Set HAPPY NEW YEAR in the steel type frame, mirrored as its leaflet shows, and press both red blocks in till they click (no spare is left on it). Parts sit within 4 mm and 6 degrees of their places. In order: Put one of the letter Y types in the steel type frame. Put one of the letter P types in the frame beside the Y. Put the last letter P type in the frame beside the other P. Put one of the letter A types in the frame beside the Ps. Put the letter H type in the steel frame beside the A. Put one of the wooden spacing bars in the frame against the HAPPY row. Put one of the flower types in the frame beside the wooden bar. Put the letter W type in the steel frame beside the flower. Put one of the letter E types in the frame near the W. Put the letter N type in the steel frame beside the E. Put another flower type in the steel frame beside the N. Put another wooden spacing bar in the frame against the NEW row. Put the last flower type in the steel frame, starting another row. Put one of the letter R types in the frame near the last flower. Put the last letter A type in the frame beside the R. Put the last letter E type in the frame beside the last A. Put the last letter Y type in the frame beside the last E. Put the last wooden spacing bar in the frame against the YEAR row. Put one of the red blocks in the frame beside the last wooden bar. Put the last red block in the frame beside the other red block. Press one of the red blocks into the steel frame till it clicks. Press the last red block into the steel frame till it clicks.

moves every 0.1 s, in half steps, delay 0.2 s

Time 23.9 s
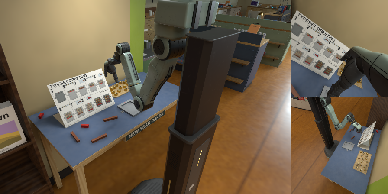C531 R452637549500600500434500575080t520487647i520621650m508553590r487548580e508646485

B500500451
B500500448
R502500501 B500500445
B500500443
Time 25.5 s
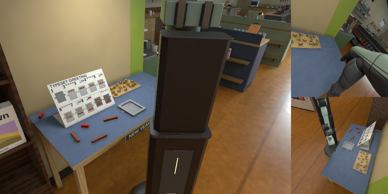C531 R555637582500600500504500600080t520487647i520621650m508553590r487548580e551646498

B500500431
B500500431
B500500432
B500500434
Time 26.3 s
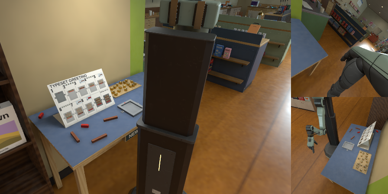C531 R613637566500600500544500590080t520487647i520621650m508553590r487548580e575646490

B500500443
B500500446
B500500448
B500500451
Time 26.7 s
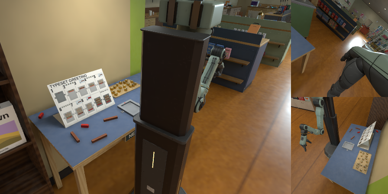C531 R634637551500600500559500580080t520487647i520621650m508553590r487548580e583646483

B500500454
B500500457
B500500461
R499500501 B500500464
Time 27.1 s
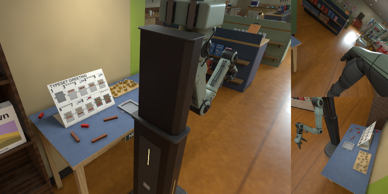C531 R650637537500600500570500571080t520487647i520621650m508553590r487548580e590646477

B500500468
B500500472
B500500476
B500500479
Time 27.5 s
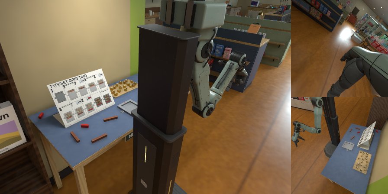C531 R659637526500600500577500563080t520487647i520621650m508553590r487548580e593646473

B500500483
R499498502 B500500488
B500500492
R499500502
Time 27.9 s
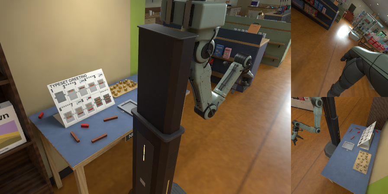C531 R664637520500600500581500559080t520487647i520621650m508553590r487548580e595646470

B501500501
B505500507
R500500500 B510500514
B514500521
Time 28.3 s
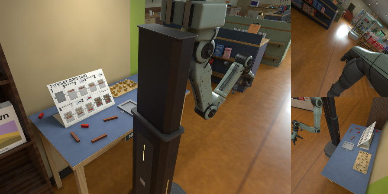C531 R664637520500600500581500559080t520487647i520621650m508553590r487548580e596646471

R502502504 B519500527
B524501533
B527501539
B531501543
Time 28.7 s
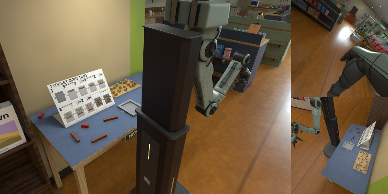C531 R664637535500600500575500566080t520487647i520621650m508553590r487548580e599646480

R499500502 B535502548
B538502554
B541502556
B543502559
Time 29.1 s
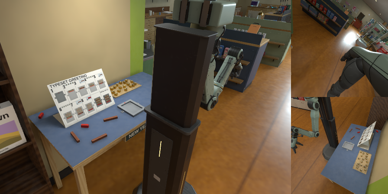C531 R659637561500600500565500576080t520487647i520621650m508553590r487548580e604646497

B545503563
R498500501 B547503565
B548503565
B548503566
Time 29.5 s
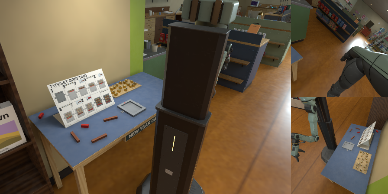C531 R648637595500600500549500587080t520487647i520621650m508553590r487548580e606646521

B548503567
R498500501 B548503566
B547503565
B546503563
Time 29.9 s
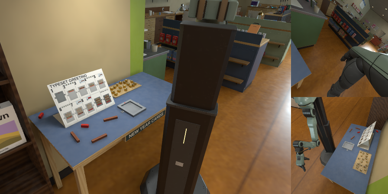C531 R629637627500600500530500595080t520487647i520621650m508553590r487548580e604646546

B544503560
B541503557
B539503553
B536502548
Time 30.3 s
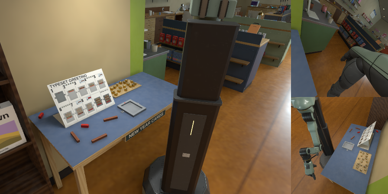C531 R606637653500600500511500599080t520487647i520621650m508553590r487548580e596646569

B532502543
R502500498 B528502539
B525501533
B521501526
